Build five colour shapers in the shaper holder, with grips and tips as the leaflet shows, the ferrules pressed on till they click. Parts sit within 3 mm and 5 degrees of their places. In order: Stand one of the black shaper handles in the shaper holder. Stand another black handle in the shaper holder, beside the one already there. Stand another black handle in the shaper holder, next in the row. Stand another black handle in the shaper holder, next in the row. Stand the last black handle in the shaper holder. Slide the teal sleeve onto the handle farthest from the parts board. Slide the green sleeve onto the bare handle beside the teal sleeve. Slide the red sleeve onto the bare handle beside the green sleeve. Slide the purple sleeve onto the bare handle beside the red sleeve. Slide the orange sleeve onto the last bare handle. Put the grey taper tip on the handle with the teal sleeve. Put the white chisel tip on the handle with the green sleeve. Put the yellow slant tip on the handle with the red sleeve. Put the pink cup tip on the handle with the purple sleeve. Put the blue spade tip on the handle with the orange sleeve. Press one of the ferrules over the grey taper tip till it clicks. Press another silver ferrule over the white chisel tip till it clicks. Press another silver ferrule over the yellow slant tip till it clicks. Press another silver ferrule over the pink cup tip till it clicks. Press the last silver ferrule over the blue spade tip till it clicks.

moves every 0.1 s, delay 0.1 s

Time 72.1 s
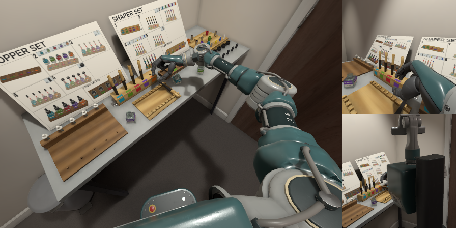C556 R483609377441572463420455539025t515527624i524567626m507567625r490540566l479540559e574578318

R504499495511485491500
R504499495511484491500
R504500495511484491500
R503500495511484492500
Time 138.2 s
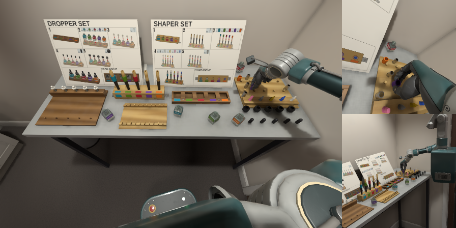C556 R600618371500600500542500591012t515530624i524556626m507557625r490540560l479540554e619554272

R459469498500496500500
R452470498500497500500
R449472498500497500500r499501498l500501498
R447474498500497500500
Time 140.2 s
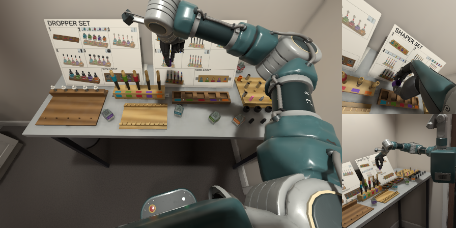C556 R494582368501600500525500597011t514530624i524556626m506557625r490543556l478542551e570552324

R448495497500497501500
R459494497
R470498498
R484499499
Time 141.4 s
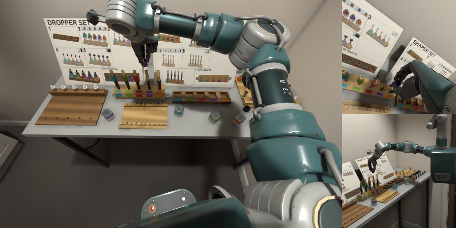C556 R473583368498600500522501597011t514530624i524556626m506557625r490543556l478542551e550545329

R500512498
R499510498
R499508499
R499507499
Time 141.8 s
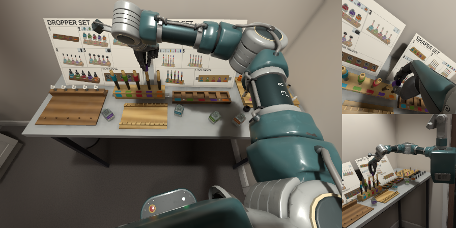C556 R473588368496600501522500598011t514530624i524556626m506557625r490543556l478542551e552549329

R499504499
hold
hold
R500508499
R500516499e501505500
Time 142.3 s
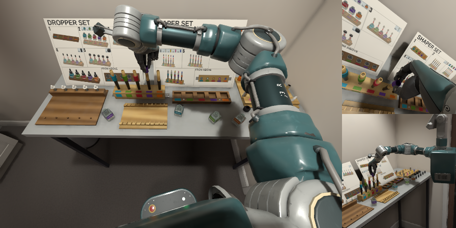C556 R473590368496600501522500598011t514530624i524556626m506557625r490543556l478542551e552550329

R500523499
R499523498
R499521498
R499513499
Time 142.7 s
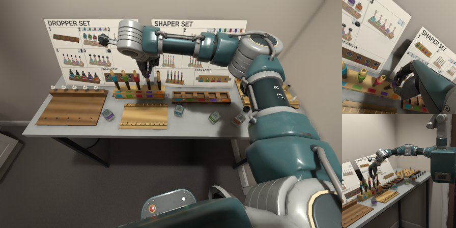C556 R473598368497600500522500598011t514530624i524556626m506557625r490543556l478542551e552553329

R499506499
hold
R499500498
hold
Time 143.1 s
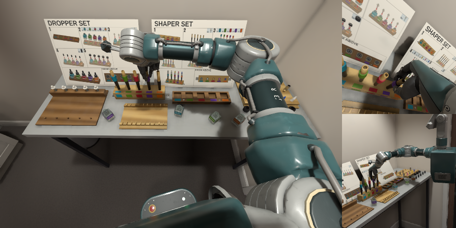C556 R473602368496600501522500598011t514530624i524556626m506557625r490543556l478542551e552555329

hold
Rt500507498i499495498m500496498
Rt500501500i500499500m500499500
R500500499500501500500t500499500i500501500m500501500
Rt500499500i500502500m500502500
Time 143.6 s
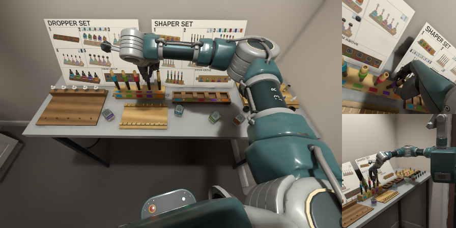C556 R473602368496600501522500598013t514528624i524557626m506557625r490543556l478542551e552555329

Rt500499500i500503500m500503500
R499500499t500498500i500503500m500503500
Rt501493500i500512500m500510500r500500503l500499503
R499497499t501494500r500499504
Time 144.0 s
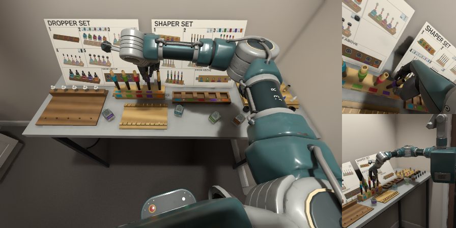C556 R473602368496600500523500597019t514527624i524560626m506561625r490543556l478542551e552556329

R499486499t501498500i500507500m500507500r500498507l501498506
R499473499500499500500t500501500l500499503
R500467498r500501503l500500503
R503469498t500501500r500500502l500500502e504482499
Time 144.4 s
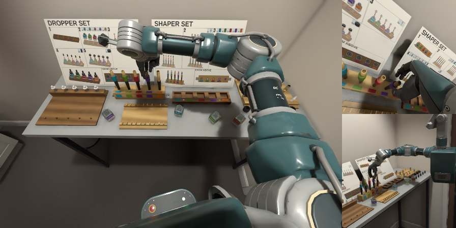C556 R473596368496600500522501598032t515523624i524570626m506570625r490541563l478540556e552553329

R511475500500499499500r500500502
R521481501
R536487502500499499500r500499501l501500501
R548490503501499500500
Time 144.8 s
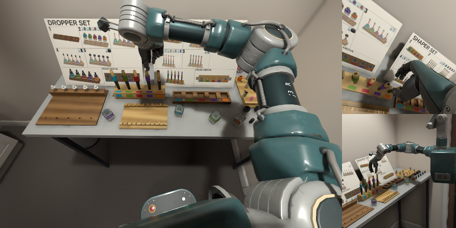C556 R479586369497600500521500598031t515524624i524570626m506570625r490541565l478540558e556547328

R555493503501498500500
R556496502l500499501e552502479
R556498501500499499500e549499476
R556499501500499499500
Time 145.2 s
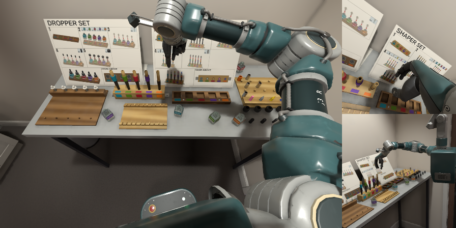C556 R501584370497600501519499598031t515524624i524570626m506570625r490540566l479539560e575548322

R557500501
R558501502500499499500
R558503502
R557504502500499500500
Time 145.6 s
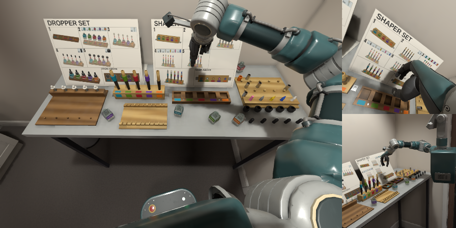C556 R525584371498600501517499598031t515524624i524570626m506570625r490540566l478539560e593549310

R556505502500498500500
R556506503500498499500
R556508505e525501464
R556511506500499499500
